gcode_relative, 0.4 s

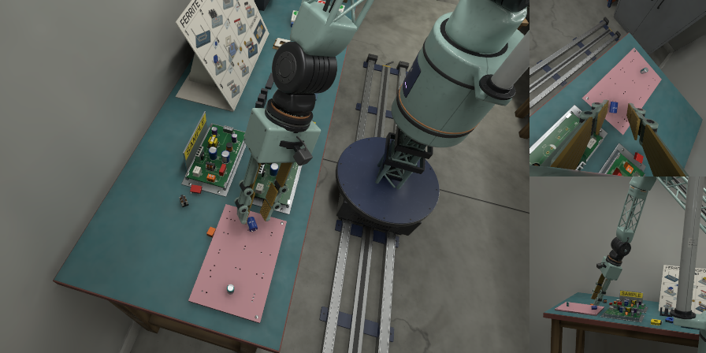R 489 689 76, 9 39 -92, 78 54 31, 48. Base. Camera 418 1045 772, 9 -54 -84, -96 -28 7

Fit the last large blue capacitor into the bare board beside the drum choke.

G91 G1 X4.5 Y-1.3 Z-2.3 A8.4 B13.6 C1.8 S47.7
